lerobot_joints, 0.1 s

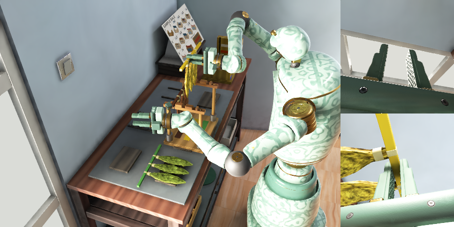R joints 139 8 -105 112 86 -130 68, 553 -17 457, 98 -19 -2, 2 -1 100, 10. L joints 83 46 -72 95 8 -58 8, 745 267 311, 100 5 0, 0 0 -100, 30. Torso joints 259. Base. Camera 369 1296 1156, 17 -78 -60, -98 -18 -5
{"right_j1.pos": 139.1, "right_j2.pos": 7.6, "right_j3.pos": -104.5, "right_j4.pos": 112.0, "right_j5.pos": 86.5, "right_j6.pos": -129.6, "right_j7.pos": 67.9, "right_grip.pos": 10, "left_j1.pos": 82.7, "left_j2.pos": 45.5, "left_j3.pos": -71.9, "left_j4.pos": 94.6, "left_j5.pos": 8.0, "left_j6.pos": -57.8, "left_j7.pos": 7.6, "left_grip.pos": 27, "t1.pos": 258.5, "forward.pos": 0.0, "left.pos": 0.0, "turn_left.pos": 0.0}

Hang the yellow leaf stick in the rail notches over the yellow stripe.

{"right_j1.pos": 136.5, "right_j2.pos": 3.1, "right_j3.pos": -110.5, "right_j4.pos": 113.7, "right_j5.pos": 86.9, "right_j6.pos": -133.8, "right_j7.pos": 78.7, "right_grip.pos": 0, "left_j1.pos": 82.7, "left_j2.pos": 45.6, "left_j3.pos": -71.9, "left_j4.pos": 94.6, "left_j5.pos": 7.9, "left_j6.pos": -57.7, "left_j7.pos": 7.6, "left_grip.pos": 27, "t1.pos": 258.5, "forward.pos": 0.1, "left.pos": -0.1, "turn_left.pos": 0.0}
